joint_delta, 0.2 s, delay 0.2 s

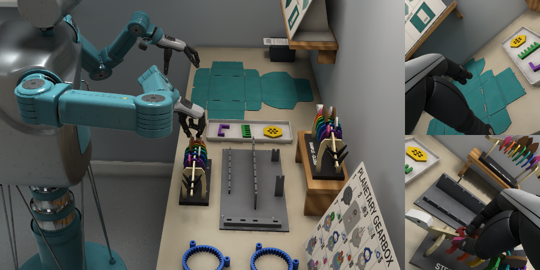R joints 99 25 -100 119 48 -92 114, 480 -66 140, 5 6 -100, 96 -26 4, 4, tips 15 34 124, 16 60 125, 7 45 63. L joints 24 39 3 137 33 -96 25, 471 307 187, 21 0 -98, -98 0 -21, 96, tips 15 12 123, 21 -106 124, 4 -106 125. Torso joints 278. Base. Camera 360 -1424 1013, 9 84 -54, 99 -11 0

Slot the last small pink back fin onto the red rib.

R578573550561586501419513t500490500i499509500m500499508 L504501499502501496501500 T499
